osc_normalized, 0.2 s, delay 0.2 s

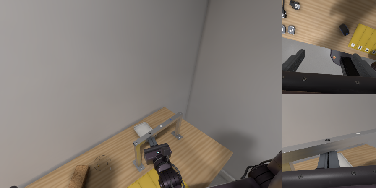R 507 -120 155, 87 -50 2, -50 -87 -1, 1. L 424 321 343, 0 0 -100, 0 -100 0, 110. Base. Camera 245 194 671, 59 -60 -55, -73 -68 -4

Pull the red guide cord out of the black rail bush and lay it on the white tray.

[-0.002, 0.001, -0.012, 0.000, 0.000, 0.000, 1.00, -0.002, 0.001, 0.001, 0.000, 0.000, 0.000, -1.00, 0.000, 0.000, 0.000]
